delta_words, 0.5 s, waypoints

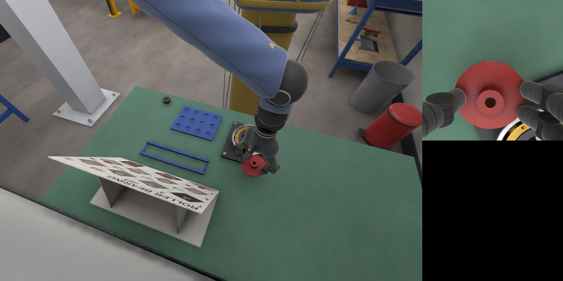R 150 622 328, 0 100 0, -71 0 71, 59, tips 0 -42 177, 15 40 178, -15 40 178. Base. Camera 707, 0 83 56, 100 0 0

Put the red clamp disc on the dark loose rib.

R right 4 up 37 away 108 tipaway 0 close 15t500525493i500481496m500481496
